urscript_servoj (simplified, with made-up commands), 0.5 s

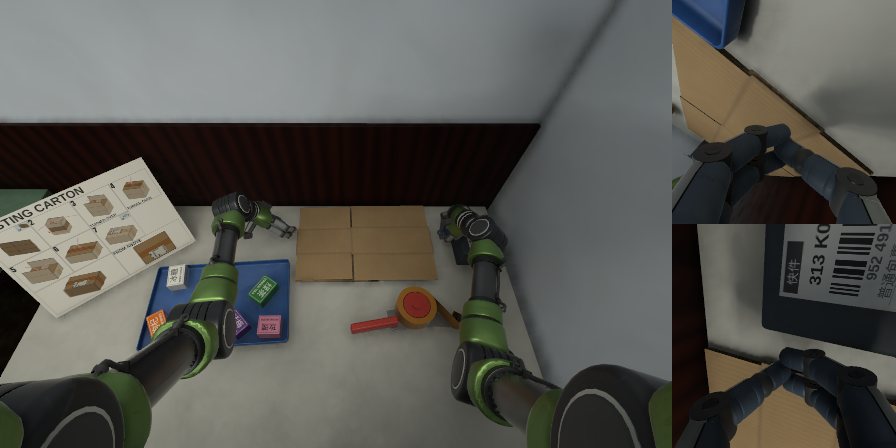R joints 18 14 74 43 -40 129, 670 -340 59, 34 7 -94, -92 -19 -35, 0, tips 0 -3 144, 12 5 146, -12 5 146. L joints 5 25 59 22 -53 -146, 669 147 56, 1 -68 -73, 82 42 -39, 0, tips 0 1 143, 12 -4 145, -12 -4 145. Torso joints 665. Base. Head 0 55. Camera 107 0 900, 57 0 -82, 0 -100 0
right: servoj([0.3184, 0.2452, 1.2975, 0.7434, -0.6907, 2.2463])
right: rq_move(255)
right: set_thumb([0.000, -0.003, 0.144])
right: set_index([0.012, 0.005, 0.146])
right: set_middle([-0.012, 0.005, 0.146])
left: servoj([0.0925, 0.4380, 1.0220, 0.3807, -0.9334, -2.5470])
left: rq_move(255)
left: set_thumb([0.000, 0.001, 0.143])
left: set_index([0.012, -0.004, 0.145])
left: set_middle([-0.012, -0.004, 0.145])
set_torso([0.665])
set_base([0.000, 0.000, 0.0000])
set_head([0.0013, 0.9600])

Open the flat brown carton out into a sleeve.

right: servoj([0.3134, 0.2762, 1.1835, 0.7757, -0.6471, 2.1938])
left: servoj([0.0879, 0.4549, 0.9306, 0.4006, -0.8630, -2.5777])
left: set_thumb([0.000, 0.003, 0.144])
left: set_index([0.012, -0.004, 0.146])
left: set_middle([-0.012, -0.005, 0.145])
set_base([0.000, 0.000, -0.0003])
set_head([0.0025, 0.9603])
